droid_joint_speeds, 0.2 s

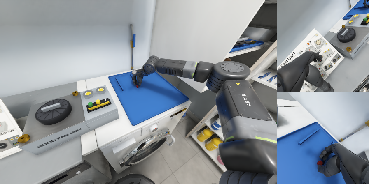R joints 109 43 -108 82 82 -47 30, 645 -223 33, 0 0 -100, 96 27 0, 22, tips 15 28 124, 24 65 126, 7 66 126, -10 41 66, -21 39 60. L joints 125 100 -76 124 97 -92 20, 332 422 204, 0 0 -100, -100 9 0, 96, tips 15 12 123, 21 -106 124, 4 -106 125, -13 -107 122, -28 -104 102. Torso joints 204. Base. Head -20 35. Camera 142 -29 445, 69 -28 -67, -34 -94 5

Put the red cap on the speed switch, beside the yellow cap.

[-0.07, 0.01, 0.00, 0.00, -0.03, 0.07, -0.01, 0.85, 0.000, 0.022, 0.001, 0.000, -0.025, 0.000, 0.000, -0.025, 0.000, 0.000, 0.000, 0.000, 0.000, 0.000, 0.000, 0.00, 0.00, 0.00, 0.00, 0.00, 0.00, 0.00, 0.00, 0.000, 0.000, 0.000, 0.000, 0.000, 0.000, 0.000, 0.000, 0.000, 0.000, 0.000, 0.000, 0.000, 0.000, 0.000, 0.000, 0.000, 0.000, 0.00, 0.00, 0.00]
